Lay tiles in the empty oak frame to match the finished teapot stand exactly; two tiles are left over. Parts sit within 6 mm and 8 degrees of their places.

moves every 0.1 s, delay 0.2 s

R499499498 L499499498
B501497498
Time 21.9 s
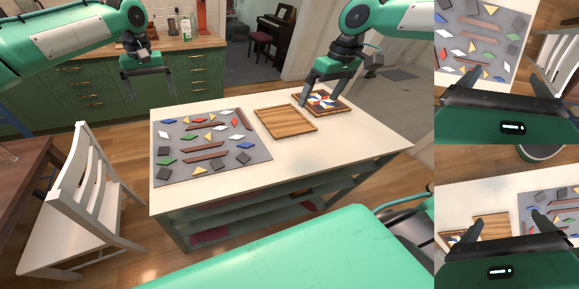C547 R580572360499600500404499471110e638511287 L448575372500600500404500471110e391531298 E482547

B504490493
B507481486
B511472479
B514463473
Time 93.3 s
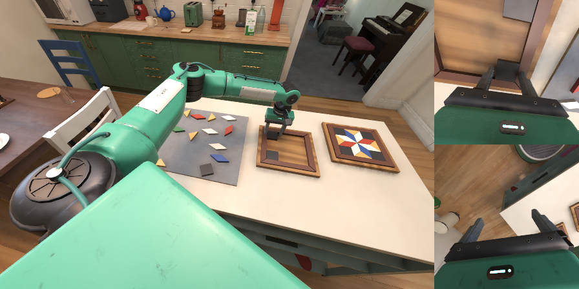C549 R653572239499600501421499562110e626510149 L567640383500600499403500523055e477566368 E538549

hold
L498494499
L497487500500500500488
L490482504500501500500
L480481508
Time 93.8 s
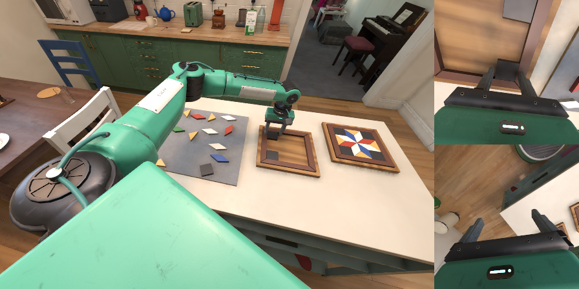C549 R653572239499600501421499562110e626510149 L567639383500600499403500523055e476565368 E538549

L468485514
L460490518500501500500e466493505
L455494521e462493504
L452497522500501500500e460497502
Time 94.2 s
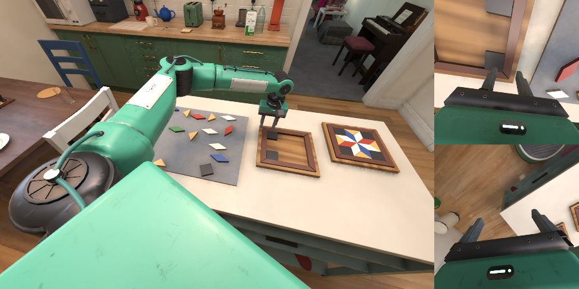C549 R653572239499600501421499562110e626510149 L557632388500600500403500524043e468562370 E538549

L450499522500501500500e461500501
L451499522500501500500e463499499
L451500522500501500500e463501497
L451499522500501500500e465500496
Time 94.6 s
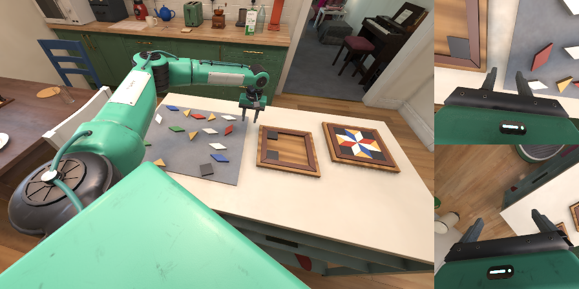C549 R653571239499600501421499562110e627510149 L537631397500600500403500526043e450559371 E538549

L451500522e468500495
L452500522500501500500
L454502521500502500500
L458504518
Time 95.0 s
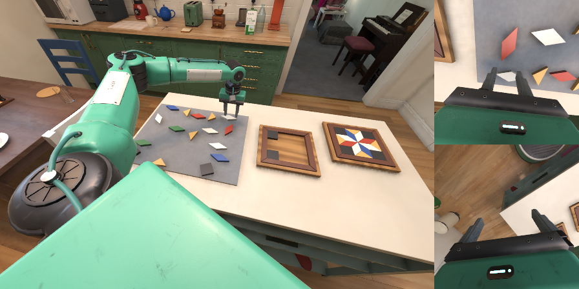C549 R653571239499600501421499562110e627510149 L519630406500600500404500527043e434559369 E538549

L466506515
L473508512500501501500
L482509507
L490508504
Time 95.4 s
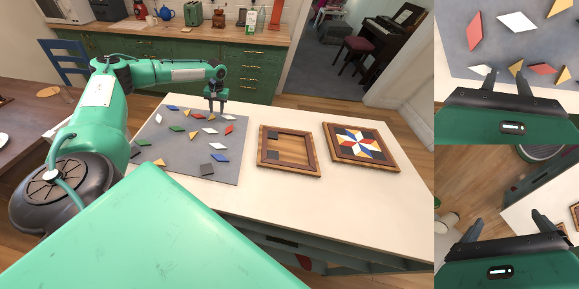C549 R653571239499600501421499562110e627510149 L501632415501600500404501529043e422560366 E538549

L496504502
L498501500
hold
hold
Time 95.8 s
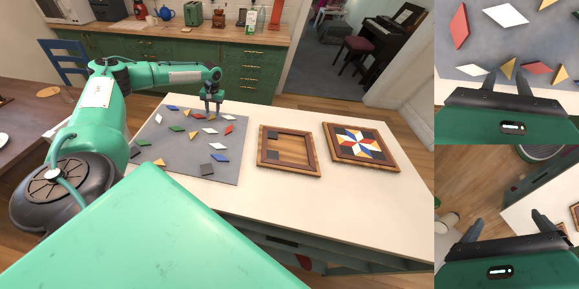C549 R653571239499600501421499562110e627510149 L496636418500600499405500530043e420562365 E538549

hold
hold
L500499499
L501499498
Le503497501
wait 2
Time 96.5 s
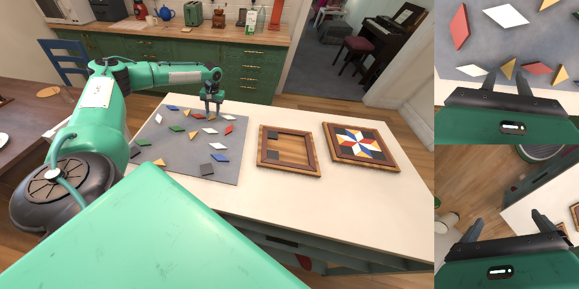C549 R653571239499600501421499562110e627510149 L496636417500600500405500530043e420562365 E538549

hold
L500505500500501500500
L500511500
L500512500
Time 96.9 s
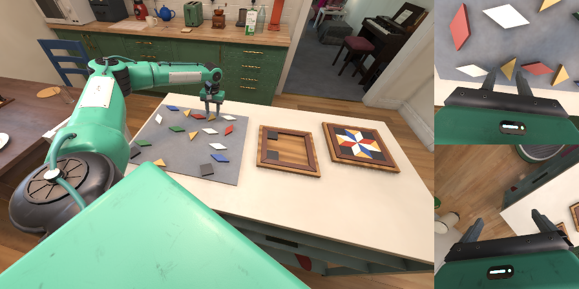C549 R653571239499600501421499562110e627510149 L496637417500600500405500530043e420561366 E538549

L500510499
L499506499
L499502499
hold
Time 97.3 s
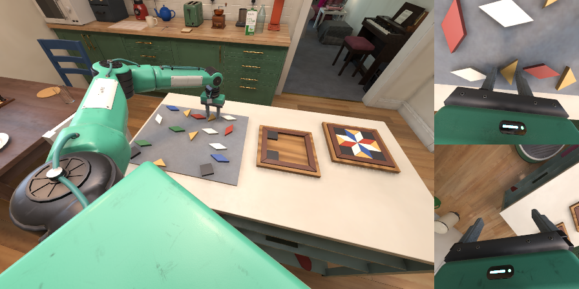C549 R653571239499600500421499562110e627510149 L496642417500600499405500531043e422563366 E538549

L500499499500500499460
L499499499500500499460
L499499499500500500463
hold
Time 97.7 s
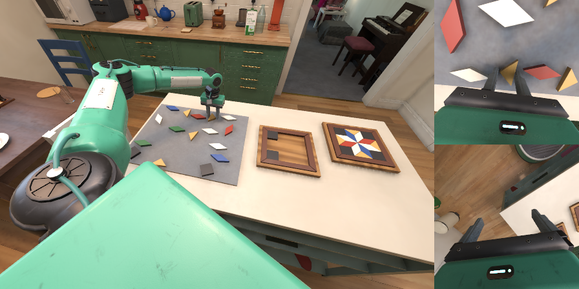C549 R653571239499600501421499562110e627510149 L496642417500600499405501531033e421564366 E538549

hold
hold
L500489499
L501478498
L508473493
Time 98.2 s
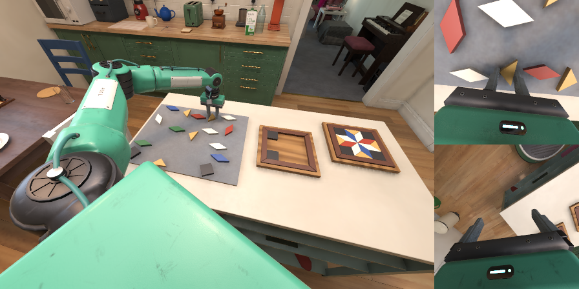C549 R653571239499600501421499562110e627510149 L496642417500600499405500531032e421564366 E538549

L517475486500499500500
L527482479e513491505
L536488474500499500500
L541493470500499500500
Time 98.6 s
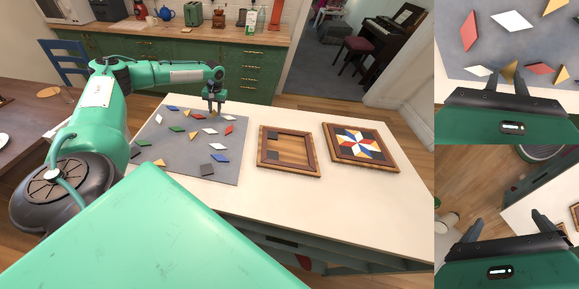C549 R653571239499600501421499562110e627510149 L500633414500600500405500530032e421561366 E538549

L543496467500499500500
L543498467500498500500e531499508
L545499466e534498507
L545499466499499499500e536500506
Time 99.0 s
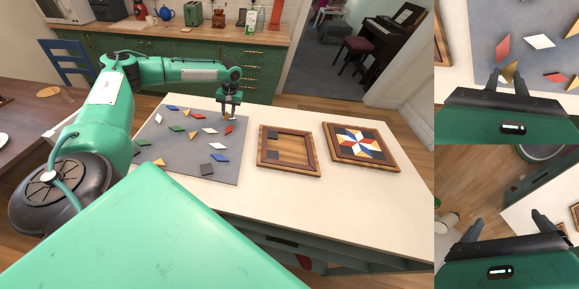C549 R653571239499600500421499562110e627510149 L517629402500600500404500528032e430559369 E538549

L544499467499499499500e537501504
L544499467500499499500e539501503
L543500467500499500500e541502501
L540503469500498500500e540503500
